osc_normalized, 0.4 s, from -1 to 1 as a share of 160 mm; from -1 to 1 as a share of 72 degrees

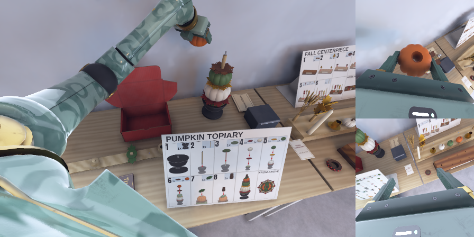R 599 -346 1209, 53 36 -76, 57 -82 0, 110. L 681 324 1191, 73 1 -69, 1 -100 0, 76. Base. Head 33 50. Camera 100 42 1476, 54 35 -77, 54 -84 0

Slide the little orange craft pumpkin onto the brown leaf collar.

[0.000, 0.000, 0.000, 0.000, 0.000, 0.000, -0.99, 0.083, -0.156, -0.010, 0.000, 0.000, 0.000, -0.15, 0.000, 0.000, 0.000, 0.000, 0.000]
